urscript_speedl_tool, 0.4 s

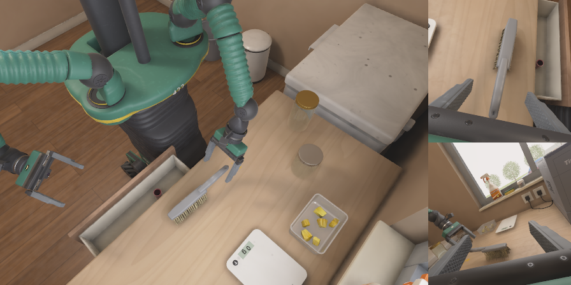R -444 776 328, 93 7 -37, -37 29 -88, 110. L 1 892 437, -32 90 -30, -68 1 74, 101. Base. Camera 1016, -1 85 52, 100 1 0

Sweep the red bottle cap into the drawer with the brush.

speedl(in_tool([0.000, 0.000, 0.000, 0.00, 0.00, 0.00]), a=5) # right
rq_move(0) # right
speedl(in_tool([-0.001, 0.000, -0.074, 0.01, 0.00, 0.00]), a=5) # left
rq_move(0) # left
set_base([0.000, 0.000, 0.000])
